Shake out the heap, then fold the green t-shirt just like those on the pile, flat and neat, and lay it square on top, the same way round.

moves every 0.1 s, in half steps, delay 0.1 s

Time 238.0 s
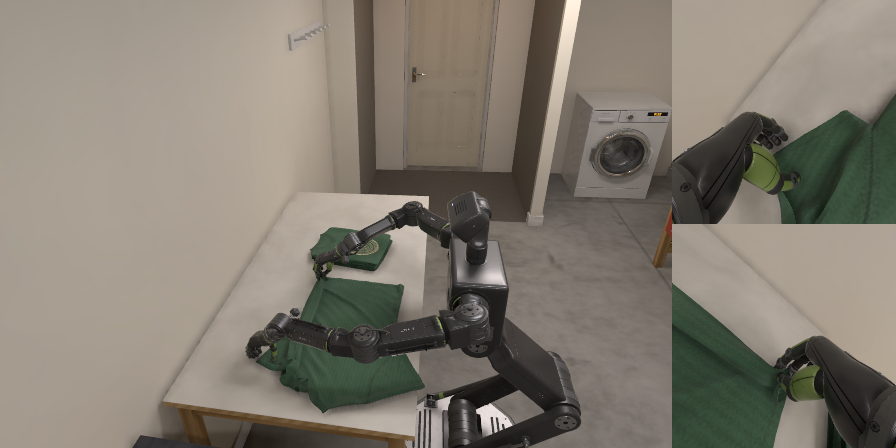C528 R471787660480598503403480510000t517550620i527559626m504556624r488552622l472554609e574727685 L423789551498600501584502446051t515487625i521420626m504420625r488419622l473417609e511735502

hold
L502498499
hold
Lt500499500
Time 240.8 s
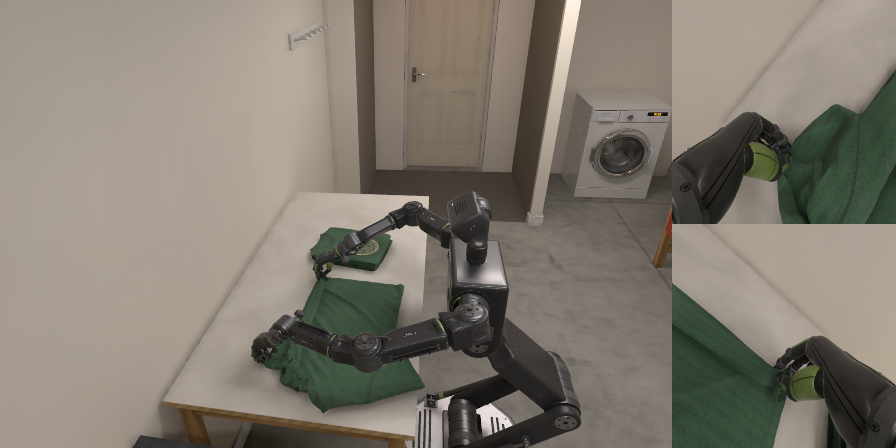C528 R471787660480598503403480510000t517550620i527559626m504556624r488552622l472554609e574727685 L427789548498600501584502446000t516454620i521441625m504443623r488443622l472441609e512736494

L507498495t503478488i499518493l500502500
L507498495t503477488i499519493m500505498r500502500
Lm501506498l500502500
Lt504477488i500521492r500502500
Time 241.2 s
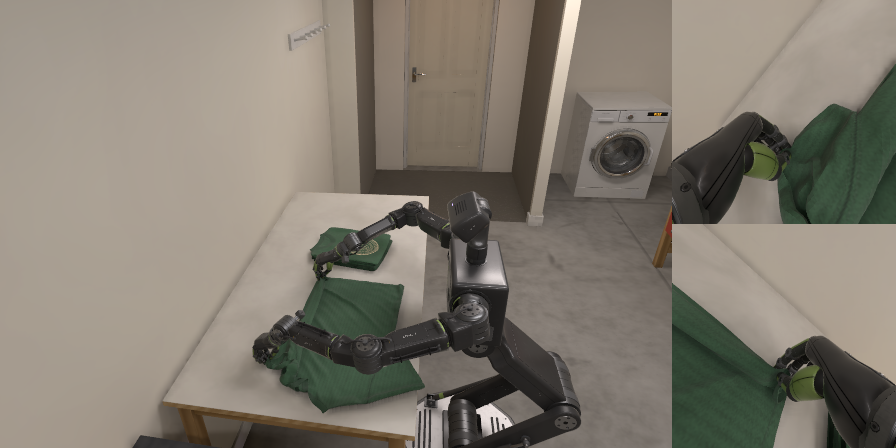C528 R472787660480598503403480510000t517550620i527559626m504556624r488552622l472554609e574727685 L428789547498600501584502446000t516453620i520441625m504444623r488446622l472443609e512736492

Lt503477487m501507497r500502500l500502500
Li500521491
Lt504476487l500502500
Li500521491r500501500
Lm500507497
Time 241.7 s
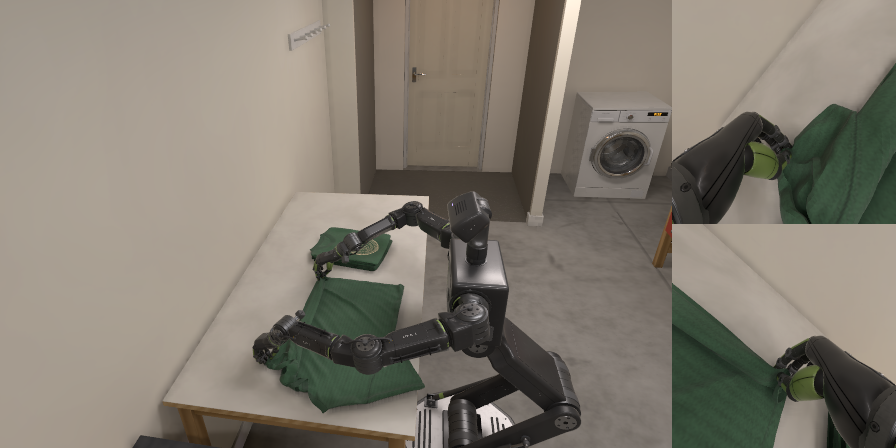C528 R471787660480598503403480510000t517550620i527559626m504556624r488552622l472554609e574727685 L428789547498600500584502446000t517453621i522442626m505445624r488448622l472446609e512736492

Li497521491
Lm500507497
Lt502476486r500501500
Li497522491
hold
R502496499 L503494497502498499500
R502494499 L500490496503498501500t504475486i500522490m501507497l500501500
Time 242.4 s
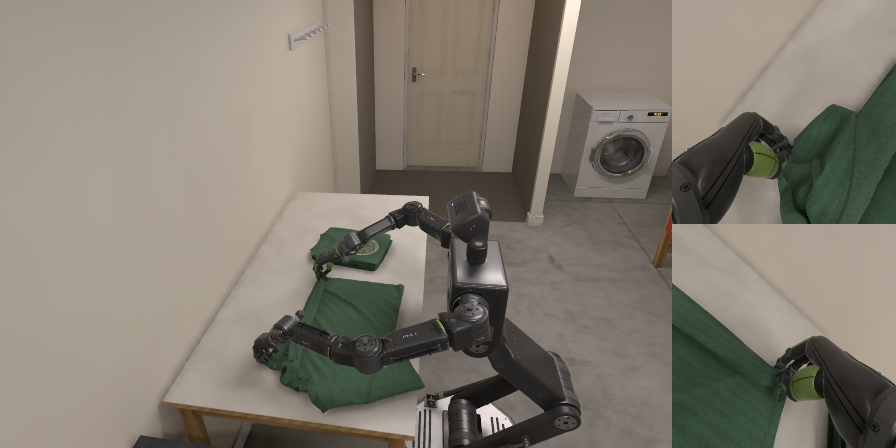C528 R472787660480598503403480510000t517550620i527559626m504556624r488552622l472554609e574727685 L428789547498600501584502446000t516453621i520442626m504446623r488449622l472447609e512736492

R499492498 L498484494501498504500r500501500
R497492499 L499478496504498505500
R498492501 L496472495505498507500
R498490501 L495470491505498507500
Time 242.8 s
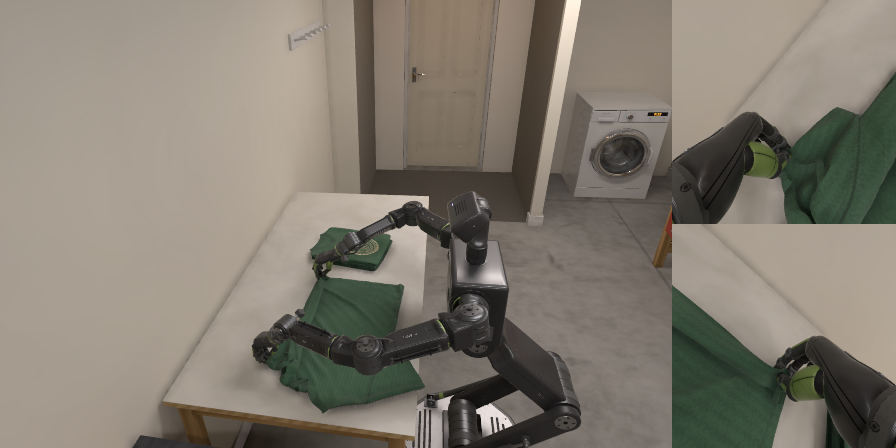C528 R471786660480598503403480510000t517550620i527559626m504556624r488552622l472554609e574727685 L427786547497600502585504447000t516452621i518442626m504447624r488450622l472448609e512735490

R496490500 L493472492505498507500i502523490
R496490500499500503500 L492474490505496507500
R494490500 L490474491505496507500
R494490500 L490474491505498507500
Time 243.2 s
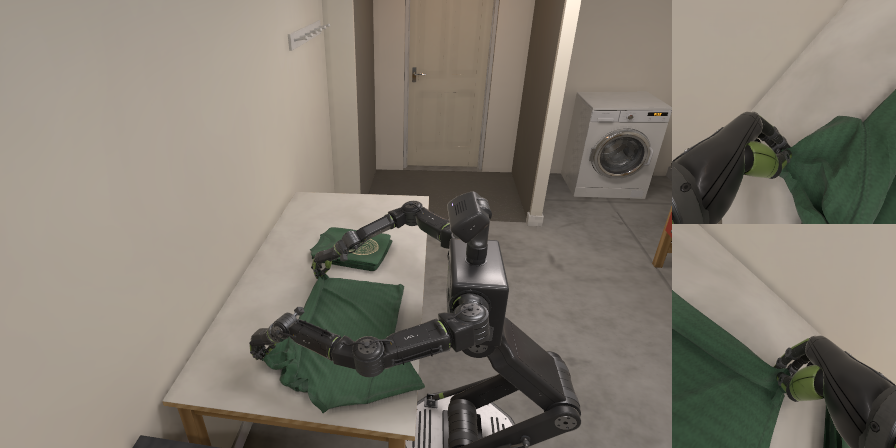C528 R470784661479598502403479510000t517550620i527559626m504556624r488552622l472554609e573727684 L425781545491599506585510449000t517453621i518442626m504447624r488450622l472448609e513734487

R492490501 L487476490505498507500
R492492501 L487478488503498507500
R492492501 L486480486503498507500
R492492501 L487482488505498507500
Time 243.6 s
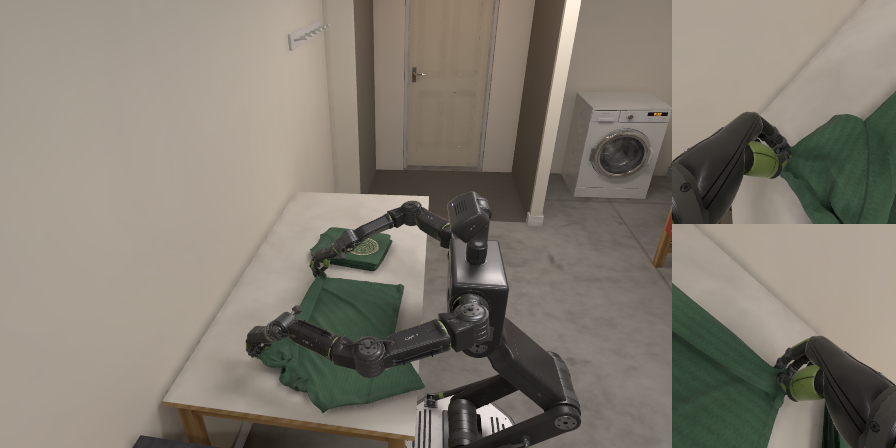C528 R468783661479598502403479510000t517550620i527559626m504556624r488552622l472554609e572726684 L421776544486599508586516451000t517453621i518442626m504447624r488450622l472448609e513733486

R494494500 L490486491504498505500
L495492493501498504500
R500496500 L499494496
hold
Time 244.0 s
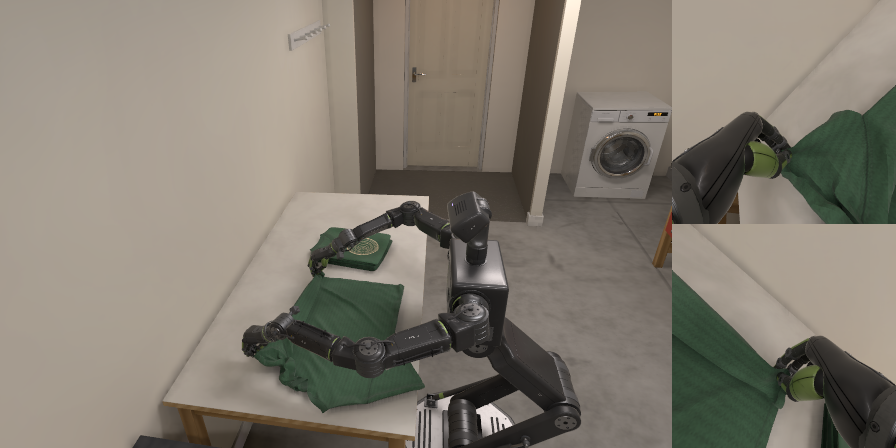C528 R466782662479598502403479510000t517550620i527559626m504556624r488552622l472554609e571726683 L419773542482598510586520453000t517453621i518442626m504447624r488450622l472448609e513732486

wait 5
R501500497
hold
hold
R504496499
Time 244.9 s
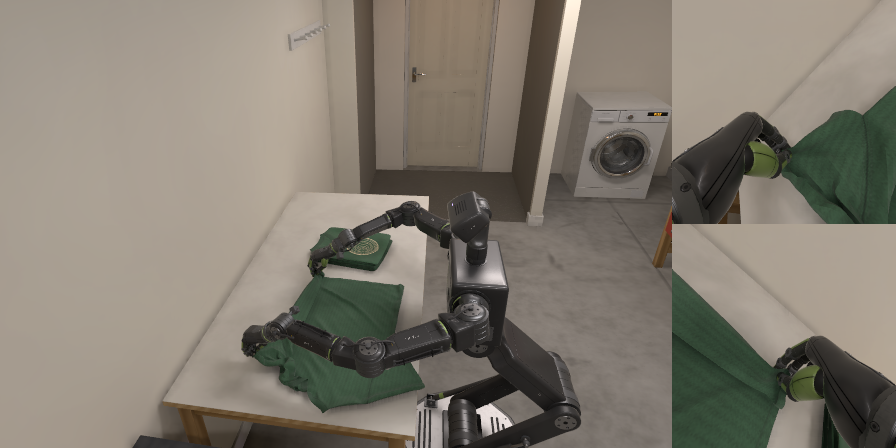C528 R466782661479598502403479510000t517550620i527559626m504556624r488552622l472554609e571726683 L419773542482598510586521453000t517453621i518442626m504447624r488450622l472448609e513732486

hold
hold
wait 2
R498498501 L497496499501500502500
R496498500 L494494500502500506500
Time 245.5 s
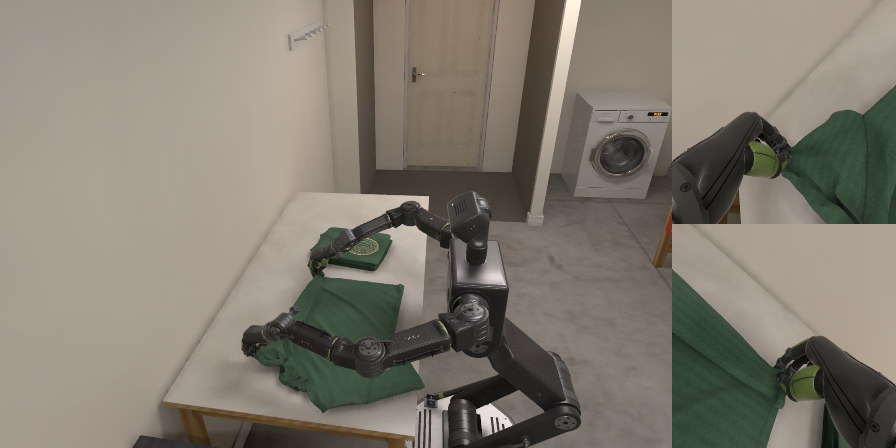C528 R466782662479598502403479510000t517550620i527559626m504556624r488552622l472554609e571726683 L418773542482598510586521453000t517453621i518442626m504447624r488450622l472448609e513732486

R492498501 L489492504505500509500
R490498502 L484490504506498510500
R485498501 L479488506507498512500
R484498502499502498500 L476488509508498514500
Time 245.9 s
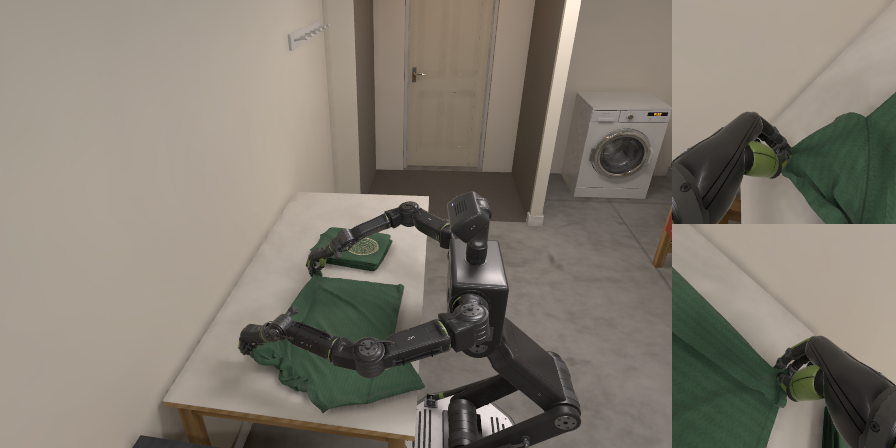C528 R464782662479598502403479510000t517550620i527559626m504556624r488552622l472554609e569726682 L415771543476596514584528454000t517453621i518442626m504448624r488450622l472448609e513733487

R482498503 L476490509508498516500
R484498502 L475492507506496517500
R484500502 L476494509506498515500
R484502504 L476496511508498514500
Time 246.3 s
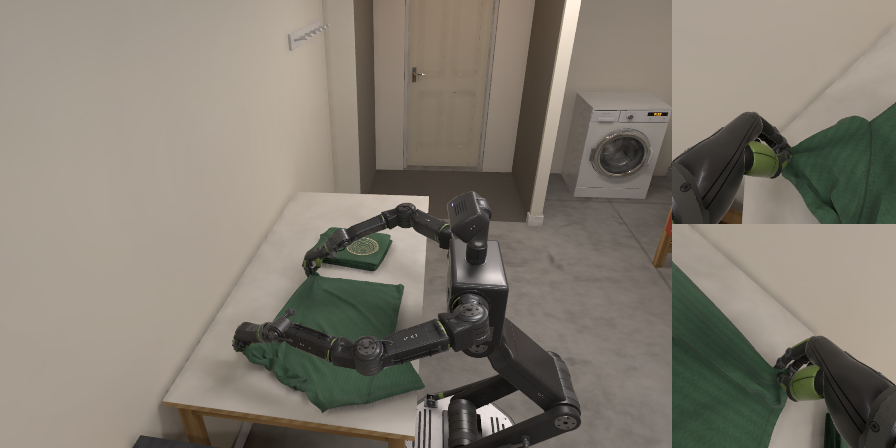C528 R460783663480598502403480511000t517550620i527559626m504556624r488552622l472554609e566726680 L408770545465592518581540458000t517453621i518442626m504448623r488450622l472448609e512735490

R482504505 L475496512508498516500
R482506505502502499500 L475494514508498516500
R486506503 L478496511507498512500
R488506502501502502500 L482498509504500511500t502474485
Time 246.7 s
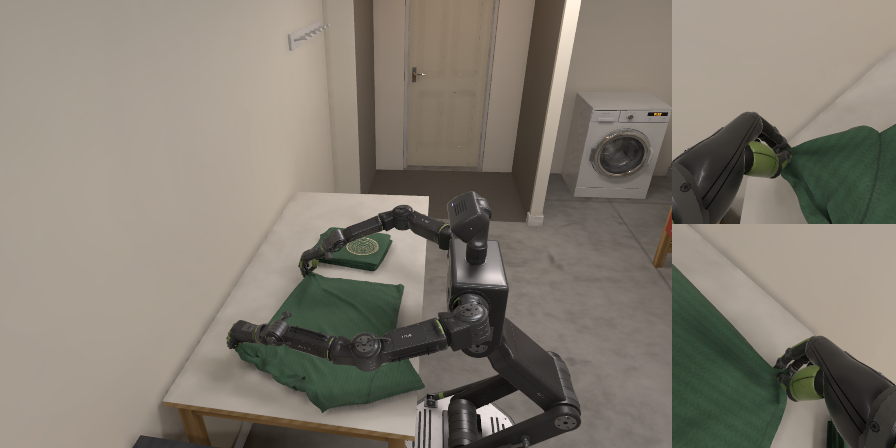C528 R455784664480598503403480512000t517550620i527559626m504556624r488552622l472554609e562727677 L402769548455586523577551461000t517453621i518442626m504448623r488450622l472448609e512738496

R493504503 L488498507504500509500
R494502502 L493498505503498507500
R497500499 L498496501
hold
